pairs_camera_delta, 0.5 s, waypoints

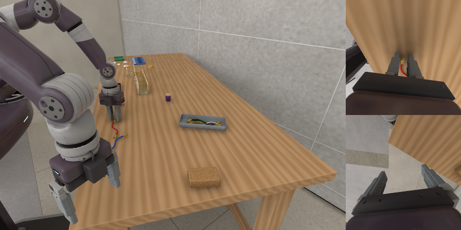R -163 169 422, 1 87 49, 58 -40 71, 94. L -264 11 931, 0 88 48, 99 5 -9, 24. Camera 480, -1 -87 -49

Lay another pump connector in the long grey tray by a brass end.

R: position x=+0 y=+0 z=+0 | L: position x=+1 y=+5 z=+3 rotation rx=+0.1 ry=-0.4 rz=-0.4 grip=-17
